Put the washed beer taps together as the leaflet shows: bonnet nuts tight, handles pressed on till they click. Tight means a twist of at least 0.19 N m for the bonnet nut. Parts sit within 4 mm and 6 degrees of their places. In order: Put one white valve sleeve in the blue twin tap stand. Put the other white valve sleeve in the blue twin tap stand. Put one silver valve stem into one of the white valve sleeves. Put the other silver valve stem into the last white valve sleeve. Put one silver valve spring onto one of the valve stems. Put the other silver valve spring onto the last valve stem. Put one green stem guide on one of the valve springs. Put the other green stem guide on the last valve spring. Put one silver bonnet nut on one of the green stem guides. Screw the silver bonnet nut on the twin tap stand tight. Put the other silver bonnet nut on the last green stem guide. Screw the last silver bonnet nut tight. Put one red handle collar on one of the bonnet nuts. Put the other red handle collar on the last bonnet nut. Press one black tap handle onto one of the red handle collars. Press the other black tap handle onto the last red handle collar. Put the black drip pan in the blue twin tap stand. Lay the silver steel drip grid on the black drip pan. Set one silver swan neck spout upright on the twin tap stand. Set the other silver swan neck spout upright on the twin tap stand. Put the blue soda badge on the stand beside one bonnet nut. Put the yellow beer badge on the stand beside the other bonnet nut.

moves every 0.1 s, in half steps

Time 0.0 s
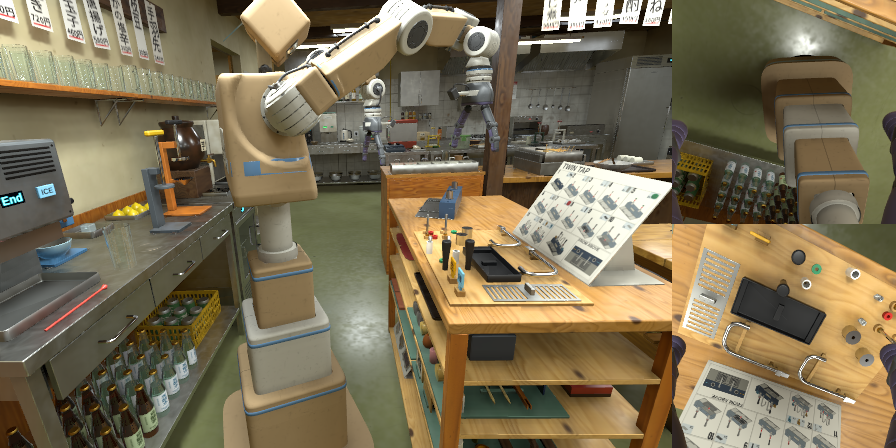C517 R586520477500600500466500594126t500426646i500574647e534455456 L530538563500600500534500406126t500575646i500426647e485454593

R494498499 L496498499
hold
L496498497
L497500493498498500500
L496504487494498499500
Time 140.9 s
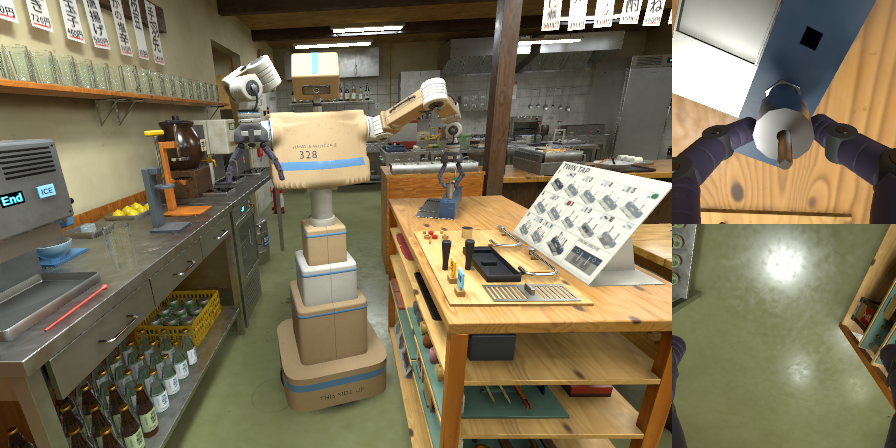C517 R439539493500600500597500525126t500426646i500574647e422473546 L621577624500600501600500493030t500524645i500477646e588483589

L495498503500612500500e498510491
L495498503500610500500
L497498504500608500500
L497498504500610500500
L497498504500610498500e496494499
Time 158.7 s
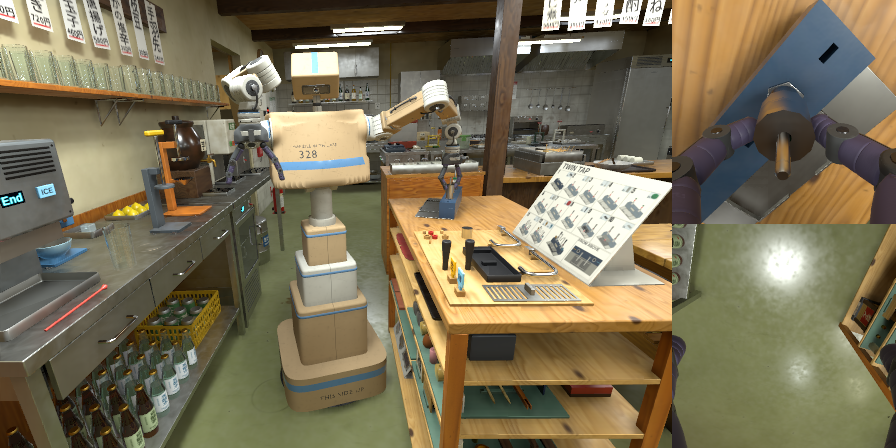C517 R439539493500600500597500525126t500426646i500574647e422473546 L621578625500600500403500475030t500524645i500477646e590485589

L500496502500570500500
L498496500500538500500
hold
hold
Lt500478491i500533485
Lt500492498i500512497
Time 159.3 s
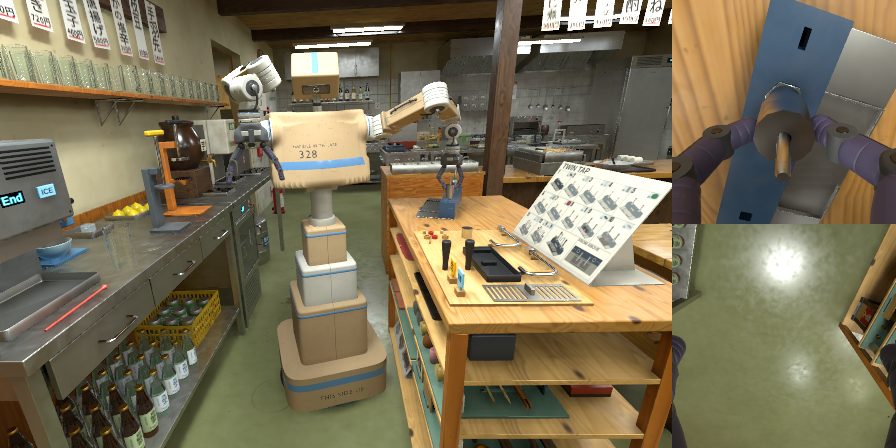C517 R439539493500600500597500525126t500426646i500574647e422473546 L621578625500600500400500507032t500525646i500476646e589487588

Lt500501500i500499500
L498496502t500503500i500497500
Lt500504500i500495500
Lt500507500i500492500
hold
Lt500503500i500496500
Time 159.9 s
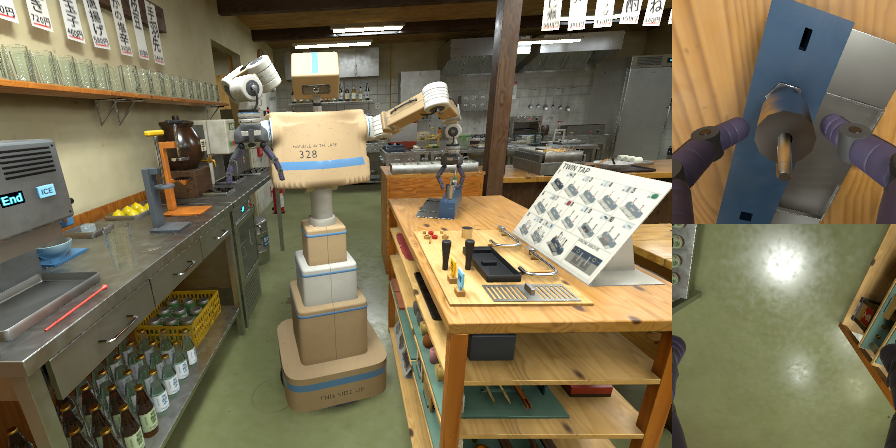C517 R439539493500600500597500525126t500426646i500574647e422473546 L621578624500600500400500507048t500533646i500468646e590486588

L498496502500496500500
L498496502500476500500
L498496502498454500500
L497496504498430500500
L497498504500414500500
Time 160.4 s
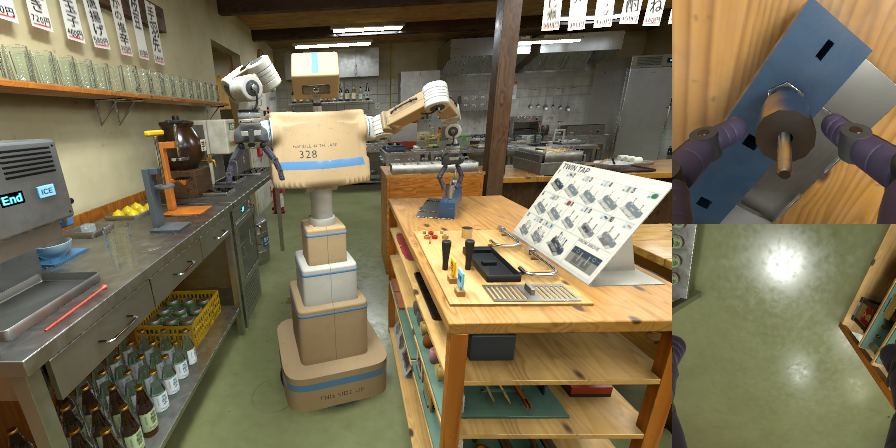C517 R439539493500600500597500525126t500426646i500574647e422473546 L621578625500600499406500466049t500533646i500468646e590486589

L498498502500408500500
L498496502500408498500e492488500
L496496501500406498500
L496496501500408500500
L497496504500408500500
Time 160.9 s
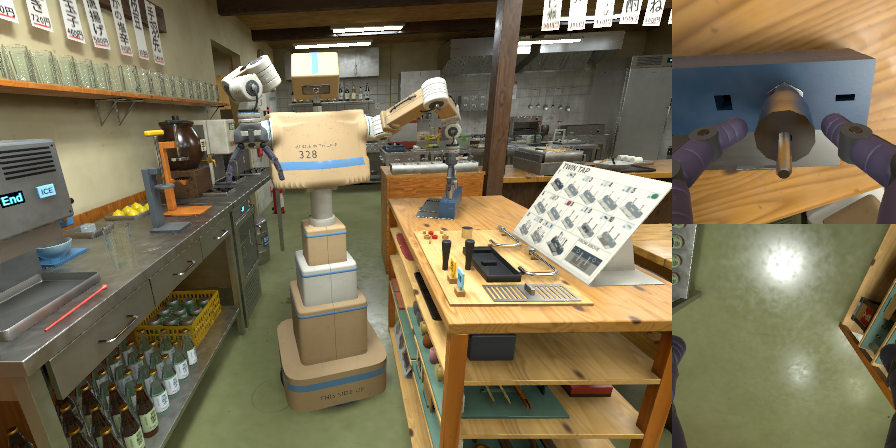C517 R439539493500600500597500525126t500426646i500574647e422473546 L621578625501600500466500406049t500533646i500468646e589483589

L498498502500408500500
L496498501500406500500
L496496501500410498500e493488503
L498496502500422498500
L498496502500442500500t500496500i500505500
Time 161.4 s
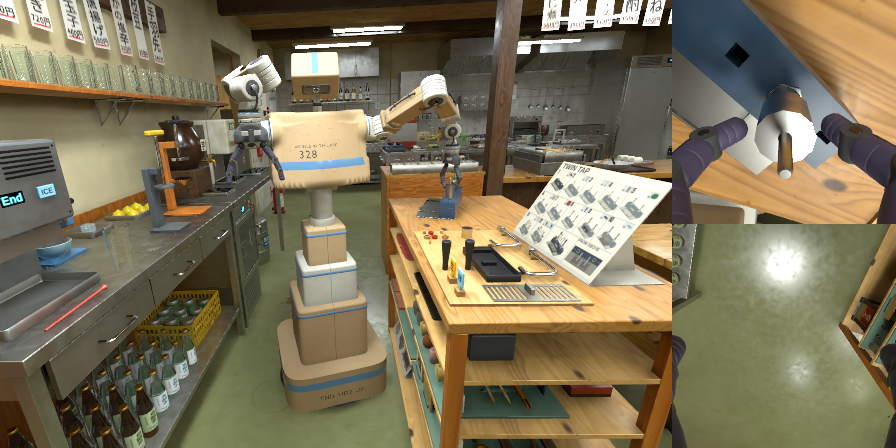C517 R439539493500600500597500525126t500426646i500574647e422473546 L621578625501600501545500411049t500533646i500468646e588481590

L498496502498468500500
Lt500496500
Lt500496500i500504500
Lt500496500i500504500
Lt500496500i500504500
Lt500501500i500504500
Lt500495499i500508498
Lt500483494i500524491
Lt500472489i500537482
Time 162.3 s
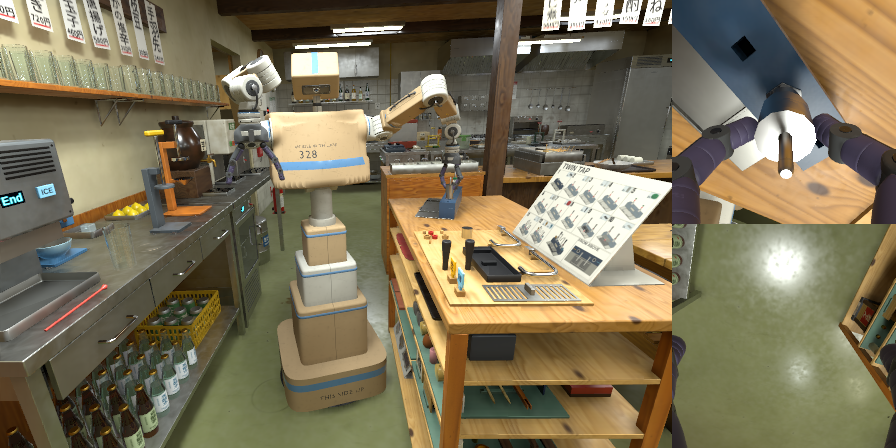C517 R439539493500600500597500525126t500426646i500574647e422473546 L621578625501600500553500415032t500525646i500476646e589480591

L498498502500504500500t500471487i500540479
L498496502500522500500t500471487i500541478
L498496502500546500500t500471487
L498496502500570500500
L497496504500586500500
